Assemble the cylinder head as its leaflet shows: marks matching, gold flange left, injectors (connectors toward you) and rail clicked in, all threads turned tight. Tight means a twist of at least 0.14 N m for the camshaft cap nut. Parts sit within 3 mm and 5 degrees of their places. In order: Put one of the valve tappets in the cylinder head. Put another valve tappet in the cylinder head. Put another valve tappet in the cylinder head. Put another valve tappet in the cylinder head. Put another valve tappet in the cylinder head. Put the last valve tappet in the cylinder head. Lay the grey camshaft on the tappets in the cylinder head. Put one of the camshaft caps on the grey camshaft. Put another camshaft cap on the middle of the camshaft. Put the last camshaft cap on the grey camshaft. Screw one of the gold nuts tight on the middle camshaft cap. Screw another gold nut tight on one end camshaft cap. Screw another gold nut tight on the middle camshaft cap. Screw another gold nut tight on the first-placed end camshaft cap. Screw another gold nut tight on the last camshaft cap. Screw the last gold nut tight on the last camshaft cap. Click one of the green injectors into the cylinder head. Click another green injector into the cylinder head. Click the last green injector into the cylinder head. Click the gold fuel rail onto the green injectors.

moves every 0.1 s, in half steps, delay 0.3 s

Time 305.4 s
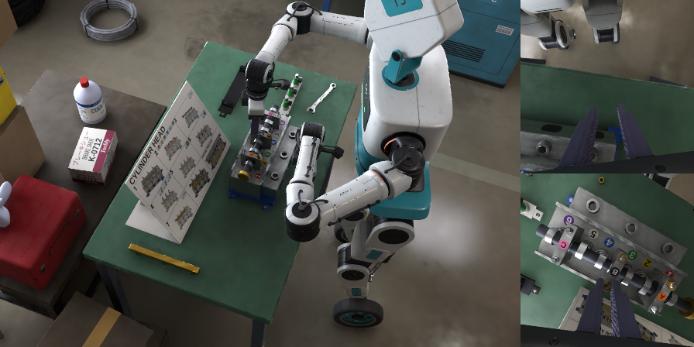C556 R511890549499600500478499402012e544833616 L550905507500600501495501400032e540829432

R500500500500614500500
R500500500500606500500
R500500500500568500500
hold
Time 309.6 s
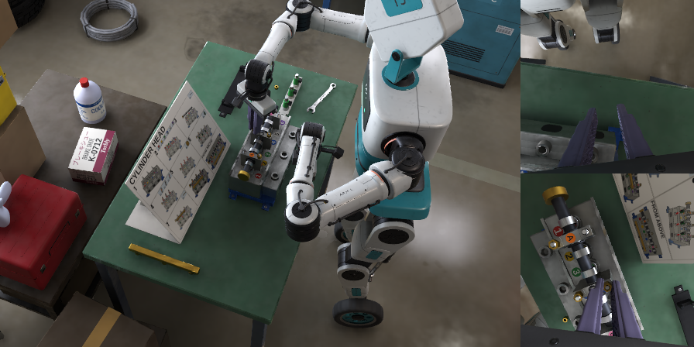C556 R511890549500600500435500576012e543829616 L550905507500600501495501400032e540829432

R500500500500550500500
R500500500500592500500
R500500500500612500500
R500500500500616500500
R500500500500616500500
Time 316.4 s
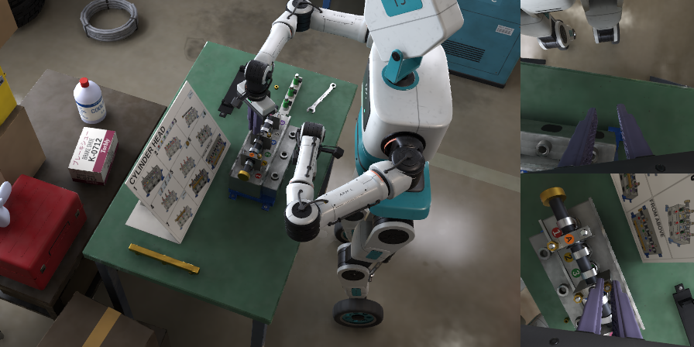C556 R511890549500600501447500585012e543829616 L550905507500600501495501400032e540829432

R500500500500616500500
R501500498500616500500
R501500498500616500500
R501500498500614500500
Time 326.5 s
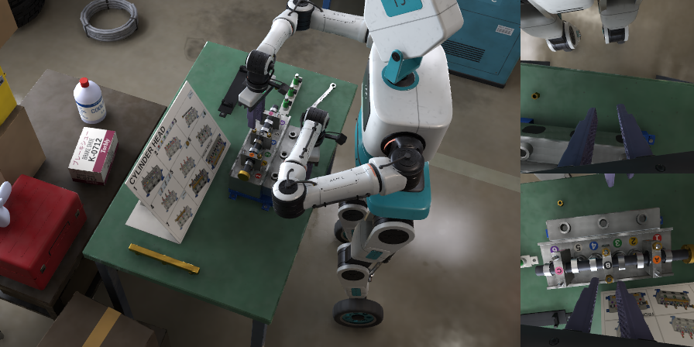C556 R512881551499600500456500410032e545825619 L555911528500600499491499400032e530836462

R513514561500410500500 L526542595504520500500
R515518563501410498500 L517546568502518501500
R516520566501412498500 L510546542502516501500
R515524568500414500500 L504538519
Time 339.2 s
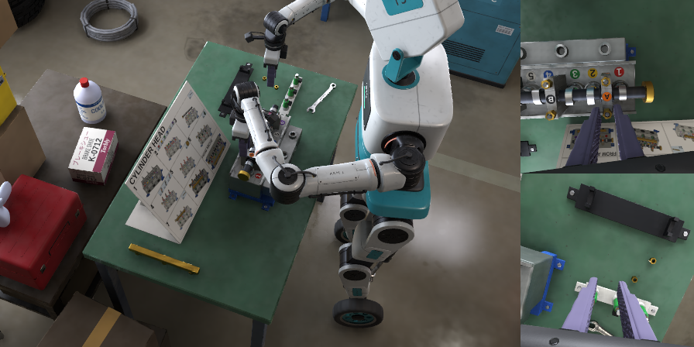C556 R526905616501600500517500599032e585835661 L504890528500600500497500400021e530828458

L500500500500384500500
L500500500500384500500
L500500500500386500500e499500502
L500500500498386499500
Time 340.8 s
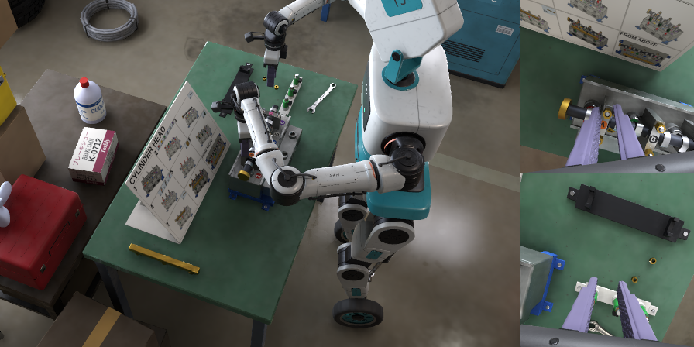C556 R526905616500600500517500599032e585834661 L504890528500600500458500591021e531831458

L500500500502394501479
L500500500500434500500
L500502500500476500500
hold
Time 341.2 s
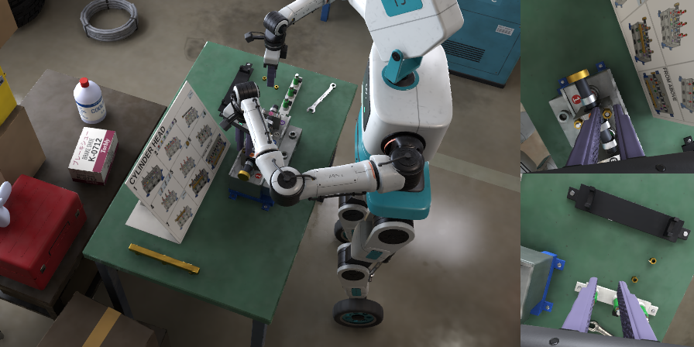C556 R526905616500600500517500599032e585834661 L503890528500600500407500537021e531832458

L500500500
hold
L500500500500508500500
L500500500500548500500
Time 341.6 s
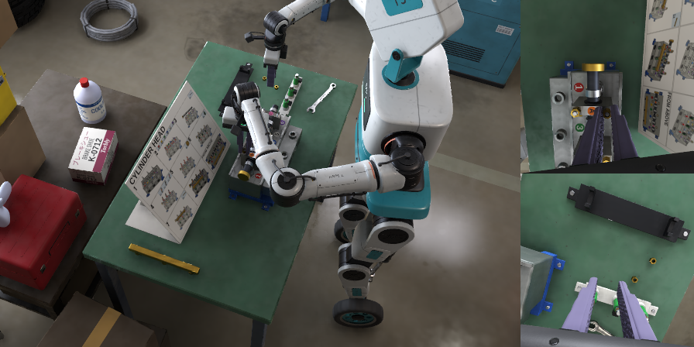C556 R526905616500600500517500599032e585834661 L504890528500600500402500518012e531832458

L500500500500592500500e499488497
L500500500500612500500
L500500500500614500500
L500500500500616500500
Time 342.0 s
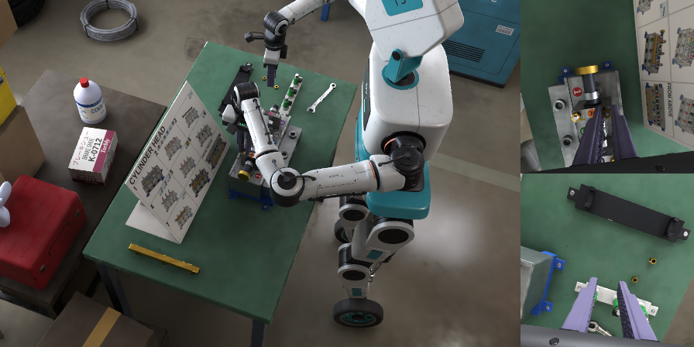C556 R526905616500600500517500599032e585834661 L504890528500600501414500552012e531831458

L500500500500616500500
L500500500500616500500e500492500
L500500500500616500500
L500500500500614500500
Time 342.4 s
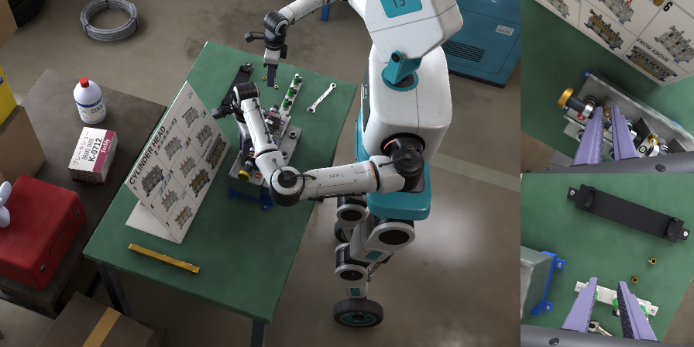C556 R526905616500600500517500599032e585835661 L504890528500600500485500599012e531831458

L500500500500614500500
L500500500500616500500e499496502
L501500498500616500500
L501500498500616500500
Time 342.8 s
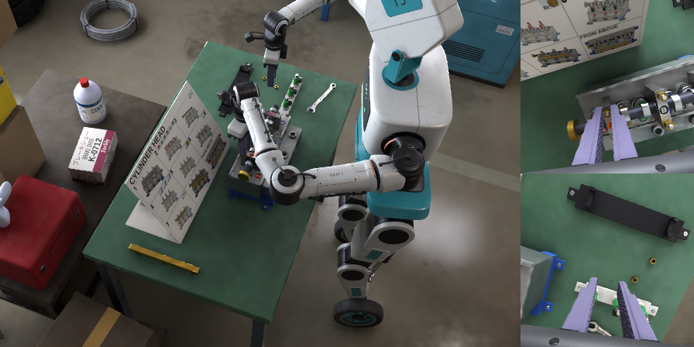C556 R526905616500600500517500599032e585834661 L504890528501600500565500576012e530830458

L501500498500616500500e499494502
L500500500500616500500
L500500500500614500500
L500500500500614500500
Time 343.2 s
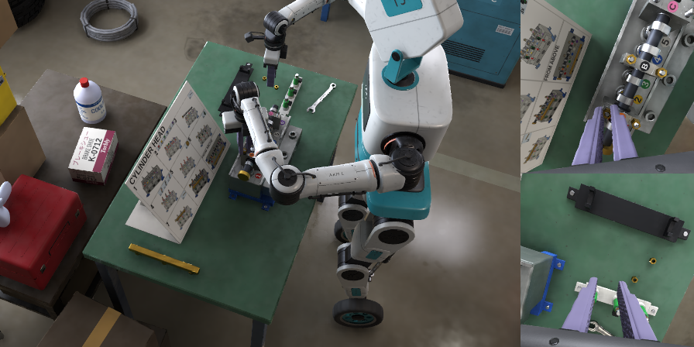C556 R526905616500600500517500599032e585834661 L504890528500600500600500498012e530829458

L500500500500616500500e499494497
Re498504499 L500500500500616500500
L500500500500616500500
L500500500500616500500
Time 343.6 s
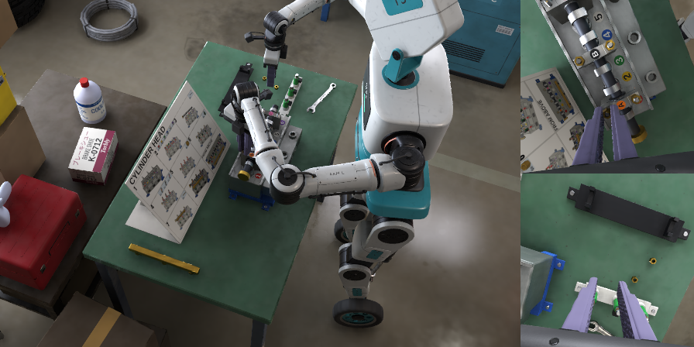C556 R526905616500600500517500599032e585835661 L504890528500600500563500422012e530828458

L500500500500614500500
R500500500 L500500500500614500500
L500500500500608500500
L500500500500568500500
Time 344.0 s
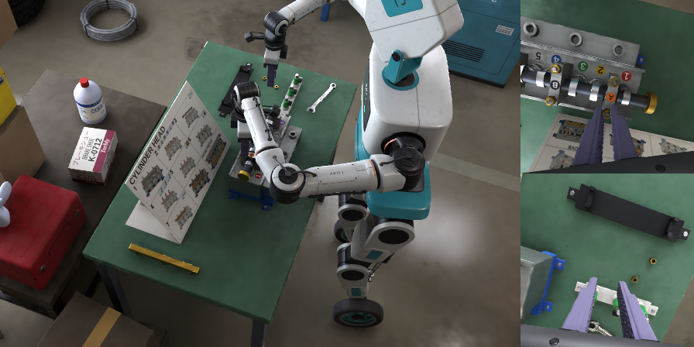C556 R526905616500600500517500599032e585834661 L504890528500600500481500402012e530828458

L500500500500524500500
hold
hold
L500500500500500500510
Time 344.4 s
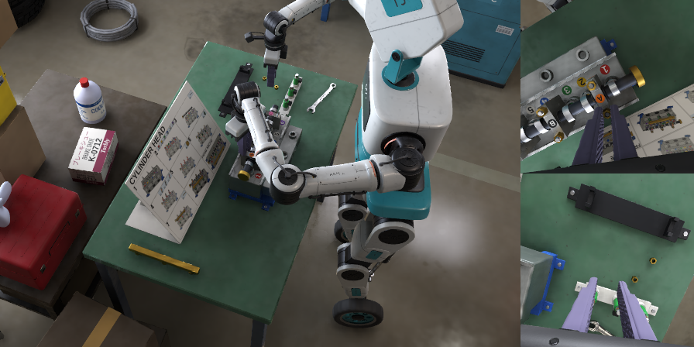C556 R526905616500600500517500599032e585834661 L504890528500600500435500424012e530828458

L500500500500500500509
hold
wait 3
L500500500500492500500
L500500500500452500500e499496502
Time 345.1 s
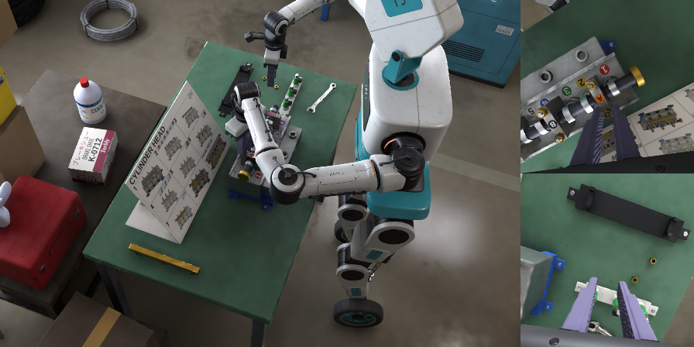C556 R526905616500600500517500599032e585834661 L504890528500600500435500424021e530828458

L500500500500408500500
L500500500500388500500
L500500500500384500500e500498500
L500500500500384500500
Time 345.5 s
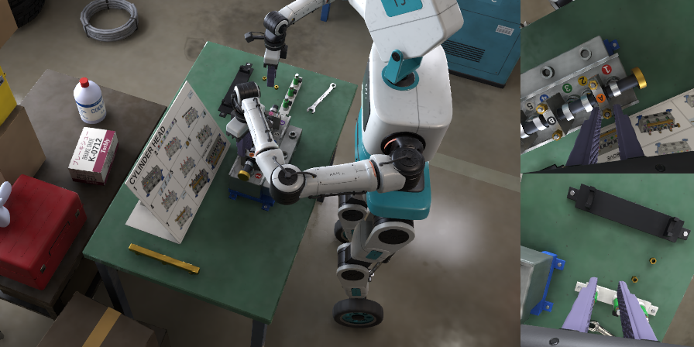C556 R526905616500600500517500599032e585834661 L504890528500600500456500410021e530828458

L500500500500384500500
L500500500500386500500
L500500500500386500500e499498502
L500500500500384500500
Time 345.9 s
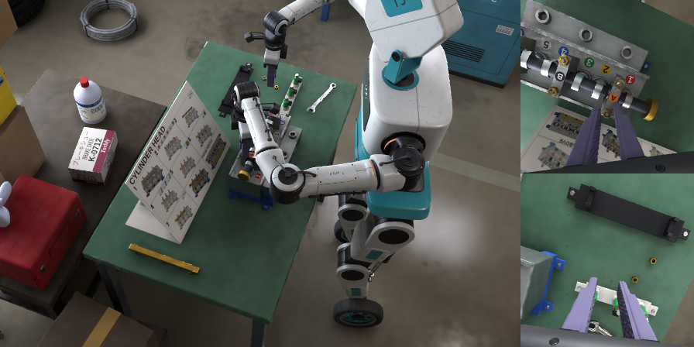C556 R526905616500600500517500599032e585834661 L504890528500600500540500408021e530829458

L500500500500384500500
L500500500500384500500
L500500500500384500500e499500502
L500500500500384500500
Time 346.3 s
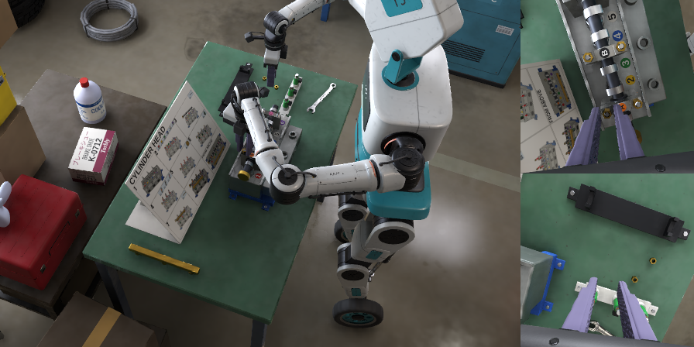C556 R526905616500600500517500599032e585834661 L504890528500600500596500471021e530829458

L500500500500386500500
L500500500500386500500e501500498
L500500500501384498500
L500500500501384498500
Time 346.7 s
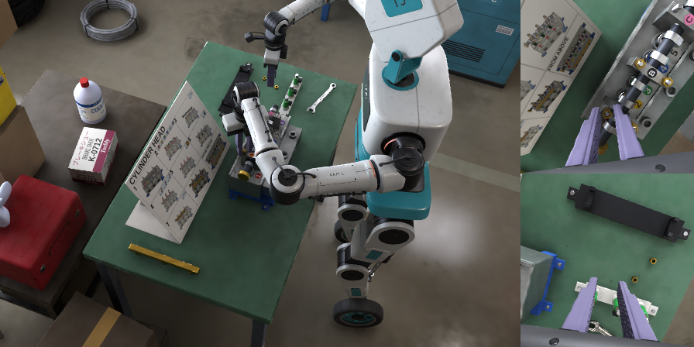C556 R526905616500600500517500599032e585834661 L503890528500600500583500555021e530830458

L500502500500384500500
L500500500500384500500e499502502
L500498500500384500500
L500500500500384500500
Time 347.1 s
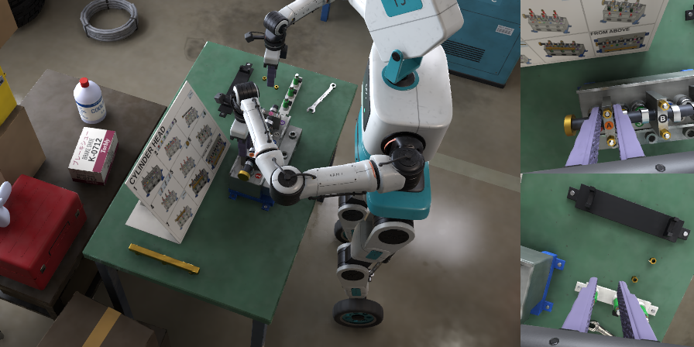C556 R526905616500600500517500599032e585834661 L504890528500600500500500600021e531831458

L500500500500386500500e500500500
L500500500500386500500
L500500500500392500479
L500502500500432500500
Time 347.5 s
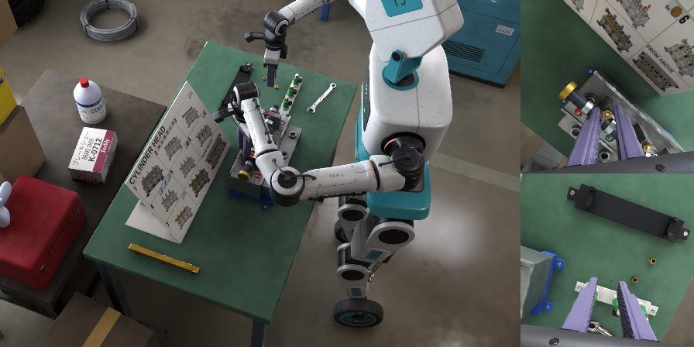C556 R526905616500600500517500599032e585834661 L504890528500600500431500572021e531831458

L500500500
hold
hold
hold
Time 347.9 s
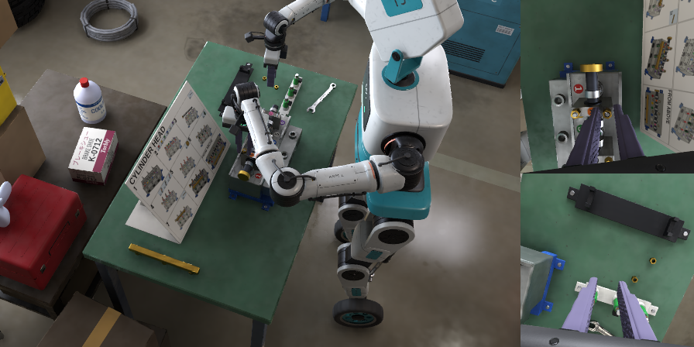C556 R526905616500600500517500599032e585834661 L503890528500600500402500518020e531832458

L500500500500508500500
L500500500500548500500
L500500500500592500500e501494498
L500500500500612500500
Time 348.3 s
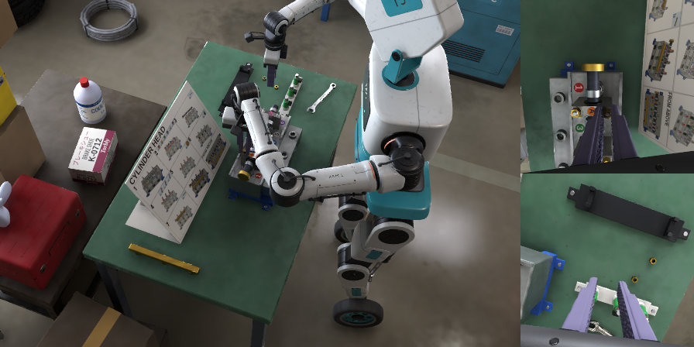C556 R526905616500600500517500599032e585834661 L504890528500600500402500519012e531832458

L500500500500614500500
L500500500500614500500
L500500500500616500500e500488496
L500500500500616500500
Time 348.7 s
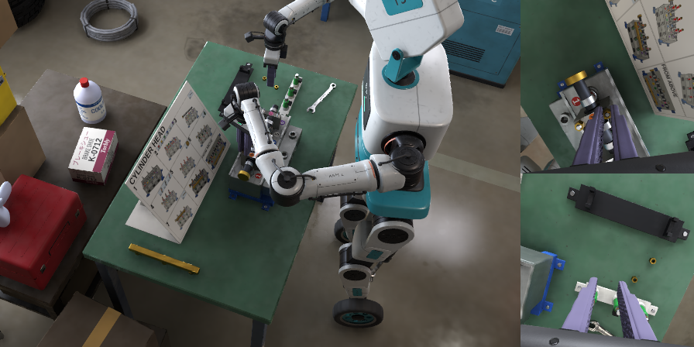C556 R526905616500600500517500599032e585833661 L504890528500600500436500576012e531831458

L500500500500616500500
L500500500500616500500
L500500500500614500500
L500500500500614500500e500496500
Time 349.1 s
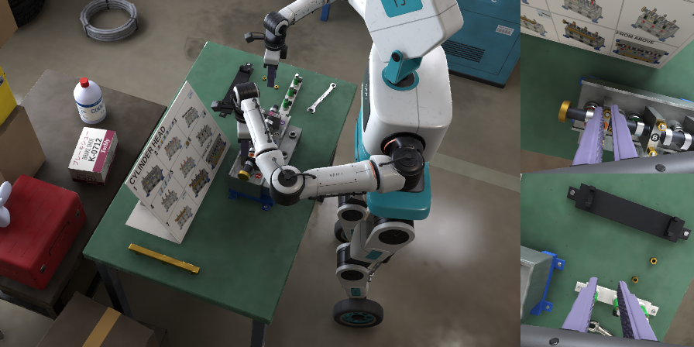C556 R526905616501600500517500599032e585834661 L504890528500600500517500599012e531830458

L501500498500616500500
L501500498500616500500
L501500498500616500500e499494502
L500500500500616500500
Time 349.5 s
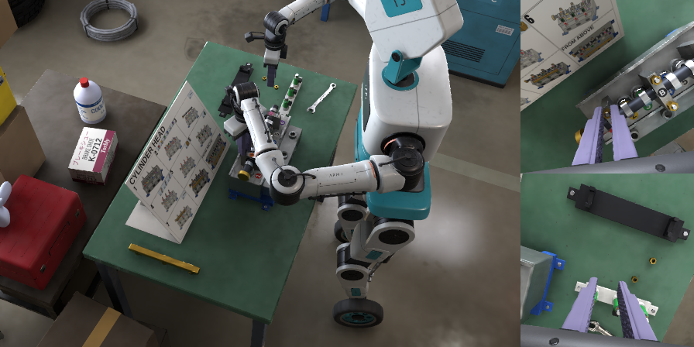C556 R526905616500600500517500599032e585834661 L504890528500600500586500551012e530830458

L500500500500616500500
L500500500500614500500
L500500500500614500500e499494497
L500500500500616500500
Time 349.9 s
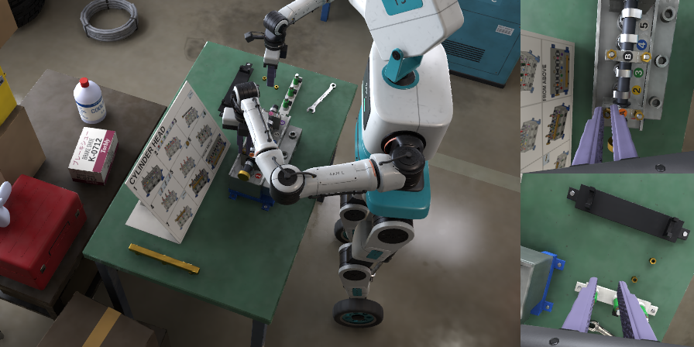C556 R526905616500600500517500599032e585833661 L504890528500600500594500466012e531829458

L500500500500616500500
L500500500500616500500e501494498
L500500500500616500500
L500500500500616500500
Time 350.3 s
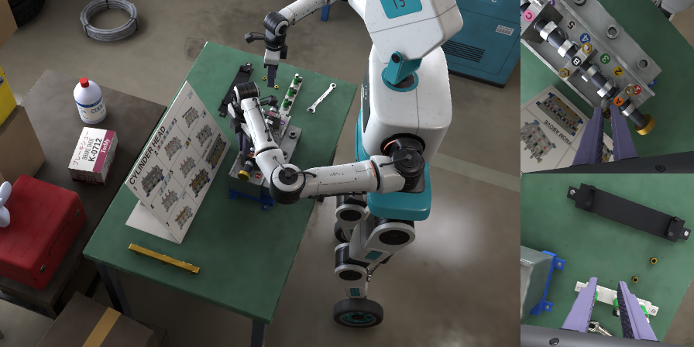C556 R526905616500600500517500599032e585835662 L504890528500600500535500406012e530829458

L500500500500608500500
L500500500500566500500
L500500500500524500500
hold
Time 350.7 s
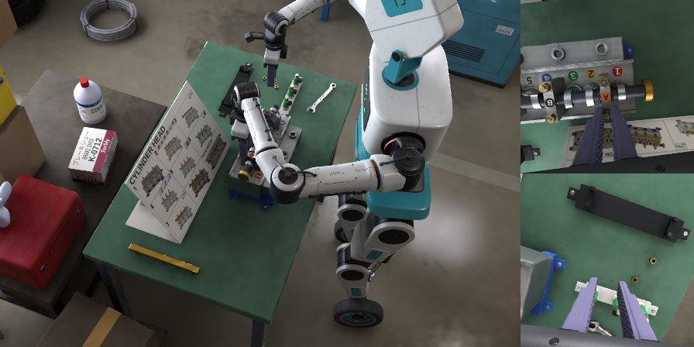C556 R526905616501600500517500599032e585834661 L504890528500600500451500413012e530828458

hold
L500500500500498500510
L500500500500498500509
hold
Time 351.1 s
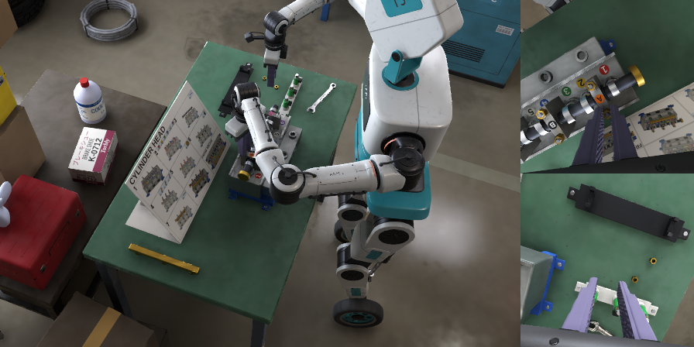C556 R526905616500600500517500599032e585834661 L504890528500600500434500425012e530828458

hold
hold
hold
L500500500500492500500
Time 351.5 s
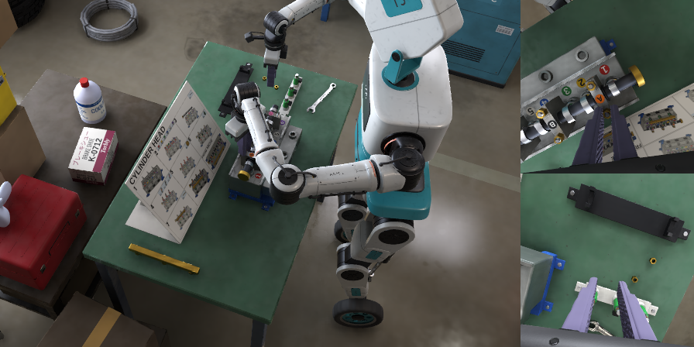C556 R526905616500600500517500599032e585834661 L504890528500600500435500424021e530828458

L500500500500452500500e500496500
L500500500500410500500
L500500500500390500500
L500500500500384500500e499500502
